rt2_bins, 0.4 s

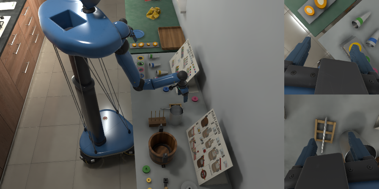R 384 -544 166, 9 -10 -99, -36 -93 6, 76. L 555 215 226, 42 0 -91, 0 -100 0, 94. Base. Camera -688 -1220 1587, 46 48 -75, 72 -69 0

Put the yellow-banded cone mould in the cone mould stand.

0 150 195 128 127 119 120 84 128 128 129 128 128 128 0 128 128 128
